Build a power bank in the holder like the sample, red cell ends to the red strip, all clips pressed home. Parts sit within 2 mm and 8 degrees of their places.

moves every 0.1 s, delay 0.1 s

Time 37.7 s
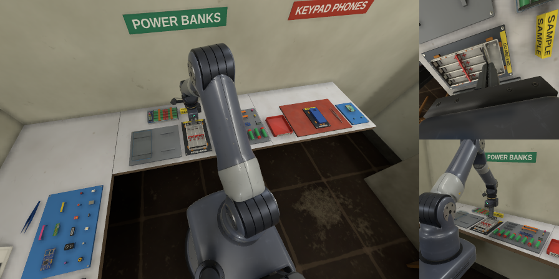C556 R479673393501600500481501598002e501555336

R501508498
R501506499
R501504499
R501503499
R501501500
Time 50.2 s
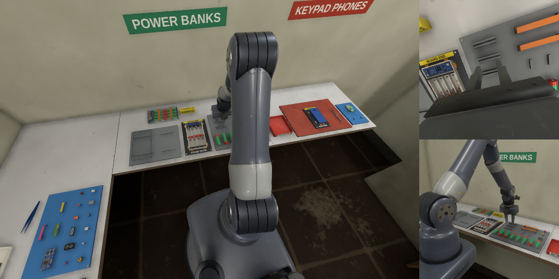C556 R523673398494596529598500518035e526546333

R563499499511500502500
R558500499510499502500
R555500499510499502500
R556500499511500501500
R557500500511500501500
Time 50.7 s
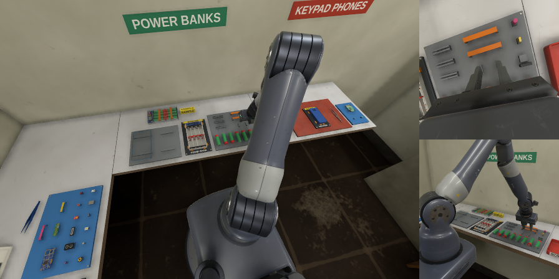C556 R555673397491588547598501518035e547547331

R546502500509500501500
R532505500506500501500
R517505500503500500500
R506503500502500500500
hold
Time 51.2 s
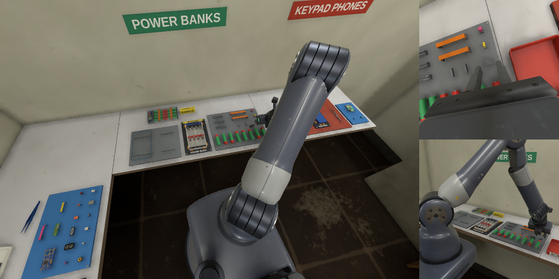C556 R571675397489583555598501518035e558551330

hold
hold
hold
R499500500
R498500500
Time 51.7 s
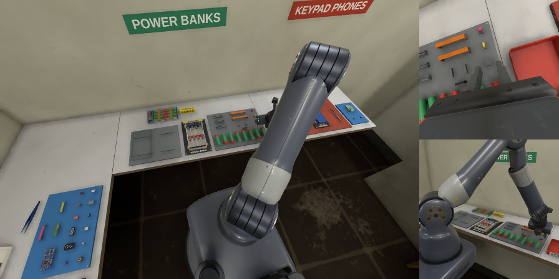C556 R570675397489582555598501518035e558551330

hold
hold
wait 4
R496499498499499500500
R491499496
R478499491498499499500
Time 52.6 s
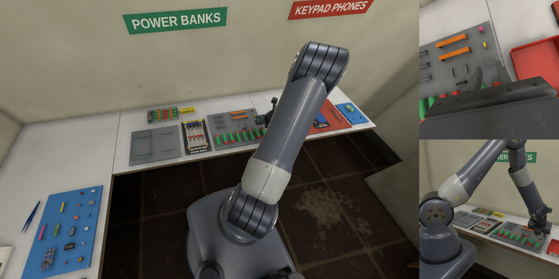C556 R569675397489583555598501519035e557551330

R466499487496499499500
R462499485495499499500
R464500485495498499500
R474500489
R486500494499499500500
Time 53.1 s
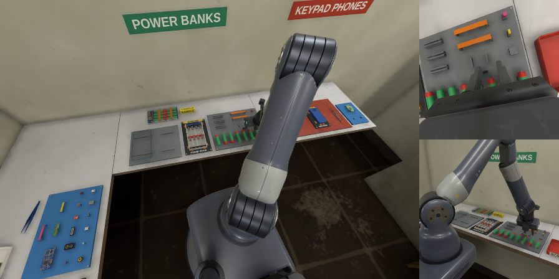C556 R552675390489587548598500521035e546546330

R495500497499500500500
hold
hold
hold
hold
hold
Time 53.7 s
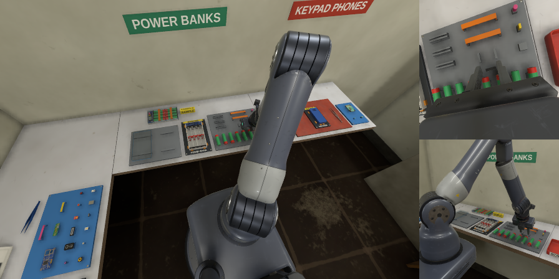C556 R550675389489587547598500521035e545546330

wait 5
R501503500
R501506500
R501508499
R500509499
R500508499
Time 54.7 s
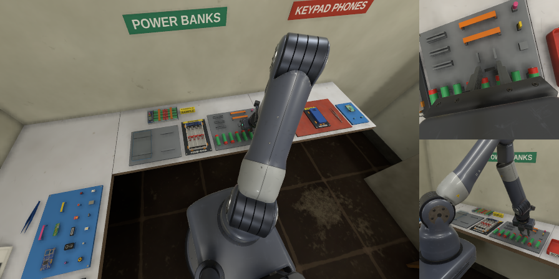C556 R550678389489587547598500521035e546548332

R500506500
R500504500
hold
hold
hold
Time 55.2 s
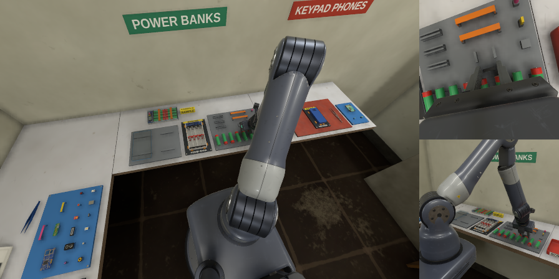C556 R550681389489587547598500521035e547550334

R500500499500500500482
hold
hold
hold
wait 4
R500494499
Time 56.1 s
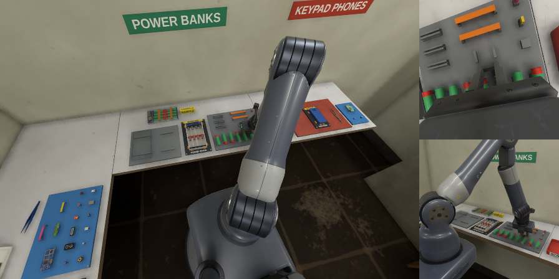C556 R550681389489587547598500521025e547550334

R500488499
R501486500498498497500
R502487501497496494500
R503492502496495492500
R505497503494494491500
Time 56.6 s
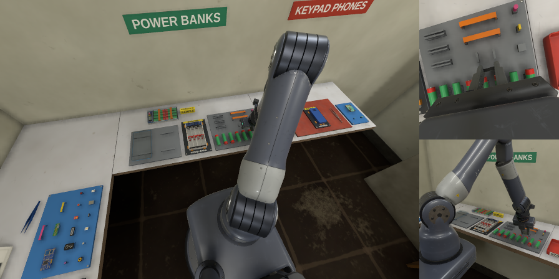C556 R551675390494590543596494526025e544545330

R505499503494493490500
R505500502494493490500
R505499503493493489500
R507500503491492487500
R508500503490492486500
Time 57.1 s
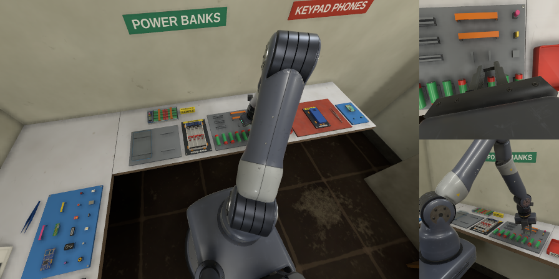C556 R554675392507595531589480542025e540546332

R508500504490492486500
R510500505487489484500
R513500507481486480500
R514499508477486478500
R514499508476488478500
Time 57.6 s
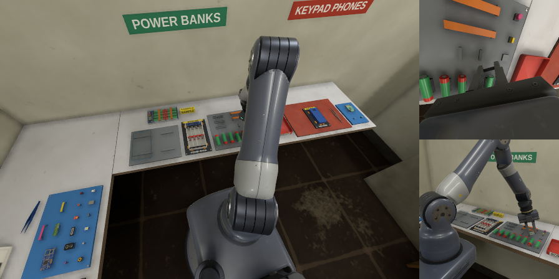C556 R560675395534594506568471567025e534553339

R514499508475489480500
R514499508475491482500
R514500507474493484500
R513501506475496486500
R511503505479498489500
